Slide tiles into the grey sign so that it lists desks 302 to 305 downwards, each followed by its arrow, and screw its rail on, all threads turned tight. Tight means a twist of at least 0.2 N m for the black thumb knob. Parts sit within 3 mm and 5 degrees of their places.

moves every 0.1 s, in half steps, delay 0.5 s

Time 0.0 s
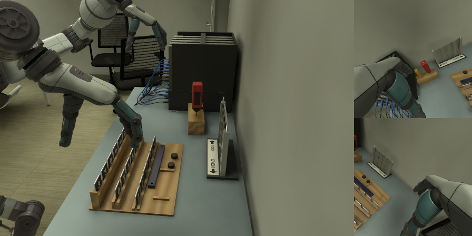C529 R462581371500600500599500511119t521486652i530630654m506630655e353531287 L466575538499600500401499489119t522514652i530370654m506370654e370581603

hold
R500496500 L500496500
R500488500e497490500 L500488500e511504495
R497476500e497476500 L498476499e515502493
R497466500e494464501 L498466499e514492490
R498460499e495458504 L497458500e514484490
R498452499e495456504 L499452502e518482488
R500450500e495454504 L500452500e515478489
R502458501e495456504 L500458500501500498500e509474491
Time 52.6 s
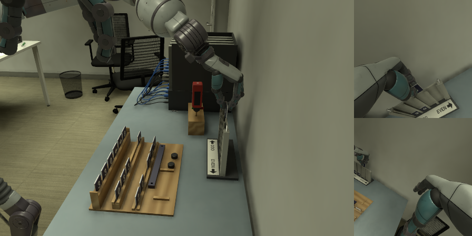C529 R461526346500600500600500493119t521486652i530630654m506630655e334468289 L542605462504600500400504508000t521452653i530431654m506431654e438514544

L499504502498500499500
L499510502497502498500
L500514503
L500514503
L500514500
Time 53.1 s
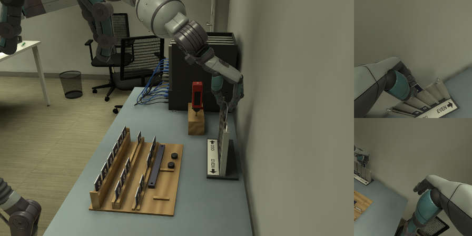C529 R461526346500600500600500493119t521486652i530630654m506630655e334468289 L542605462504600500400504508000t521452653i530431654m506431654e438514544

L500516500
L500516500
L500516500e503502495
L500512500
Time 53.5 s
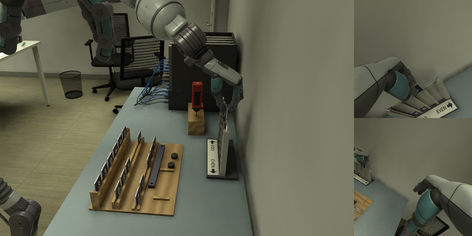C529 R461526346500600500600500493119t521486652i530630654m506630655e334468289 L542608463505600499401505509000t521452653i530431654m506431654e438516545

L500508500
hold
L500502500
hold
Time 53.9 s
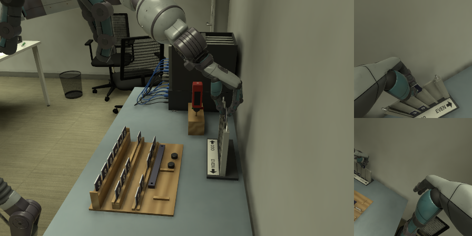C529 R461526346500600500600500493119t521486652i530630654m506630655e334468289 L542611463505600499401505509000t521452653i530431654m506431655e438517544

hold
Lt500494498i500505498m500503499
L500502500t500499500i500500501m500501500
Lt500501500i500499500m500499500
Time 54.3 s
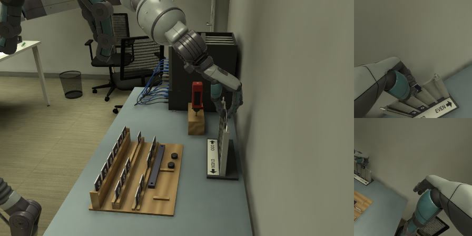C529 R461526346500600500600500493119t521486652i530630654m506630655e334468289 L542612463505600499401505509000t521452653i530431654m506431655e438517544

hold
Lt500500499i500499499m500498499
Lt500501500i500499500m500498500
Lt500505500i500495500m500495500
Lt500506500i500494500
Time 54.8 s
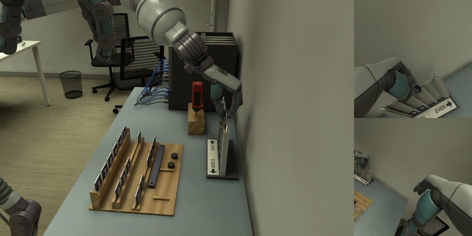C529 R461526346500600500600500493119t521486652i530630654m506630655e334468289 L542613463505600499401505509003t521453654i530430655m505431655e438518544

Li500496500
Lt500502500i500499500
hold
hold
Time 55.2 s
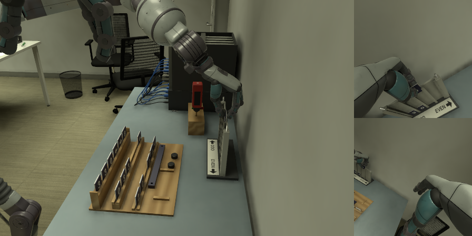C529 R461526346500600500600500493119t521486652i530630654m506630655e334468289 L542613463505600499401505509005t521454653i530429655m505429654e438518544

L500494500
L500484500
L496474502500504500500
L490466503500510500500
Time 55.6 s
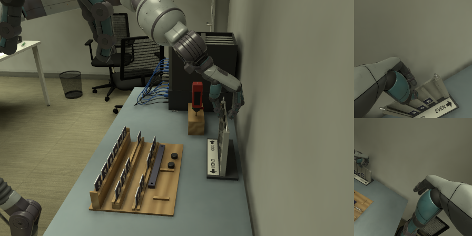C529 R461526346500600500600500493119t521486652i530630654m506630655e334468289 L542613463505600499401505509015t521460653i530425655m505425655e438518544

L481468506500520500500
L473478508500530500500e479486534
L469490510502536501500e479490534
L469494510502538501500e479494534
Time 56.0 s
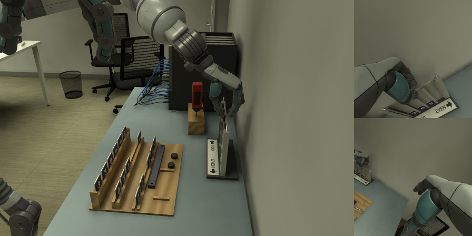C529 R461526346500600500600500493119t521486652i530630654m506630655e334468289 L542610463505600499401505510015t521459653i530425655m505425655e438516545

L466502510500538500500e478506538
L466500510500538500500e478510538
L465502512502538501500e481514533
L466500510502538501500e481520533
